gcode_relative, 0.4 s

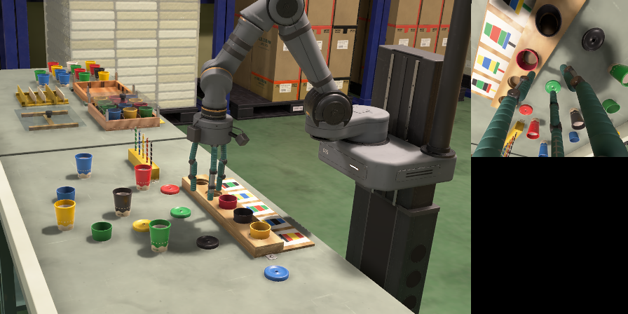R 499 -57 89, 2 -2 -100, 23 97 -2, 63. Base. Camera 1114 1258 706, -44 -83 -34, -89 45 6

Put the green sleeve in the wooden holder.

G91 G1 X89.6 Y2.9 Z-6.4 A-1.4 B-2.3 C9.7 S63.4
